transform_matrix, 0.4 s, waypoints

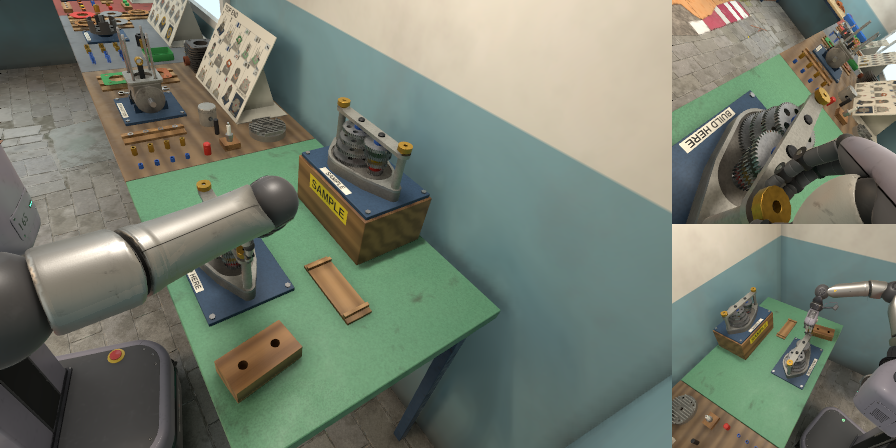R 459 -115 140, 0 0 -100, -22 98 0, 22, tips 13 21 104, 20 55 105, 5 57 105, -8 36 47. Base. Camera 424 -594 636, 29 69 -67, 95 -30 10
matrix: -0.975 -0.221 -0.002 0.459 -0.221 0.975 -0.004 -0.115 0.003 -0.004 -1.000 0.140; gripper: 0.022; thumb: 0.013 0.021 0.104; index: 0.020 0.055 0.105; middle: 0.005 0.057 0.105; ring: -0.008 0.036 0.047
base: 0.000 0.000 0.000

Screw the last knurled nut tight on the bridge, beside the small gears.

matrix: -0.819 0.574 -0.001 0.459 0.574 0.819 0.005 -0.115 0.003 0.004 -1.000 0.140; gripper: 0.007; thumb: 0.015 0.041 0.098; index: 0.019 0.046 0.102; middle: 0.005 0.047 0.102
base: 0.000 0.000 -0.001
